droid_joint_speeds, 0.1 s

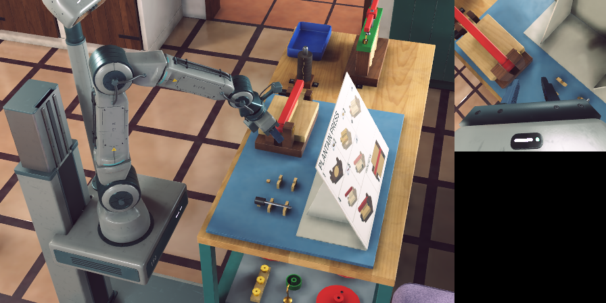R joints -33 0 2 120 12 31 -22, 430 289 143, 34 37 -87, 74 -67 0, 46. Torso joints 351. Base. Camera 813 -1171 1398, -26 71 -66, 95 31 -4

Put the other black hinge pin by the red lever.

[0.10, -0.13, -0.02, 0.37, -0.50, -0.25, 0.93, 0.58, 0.000, 0.000, 0.000, 0.00]
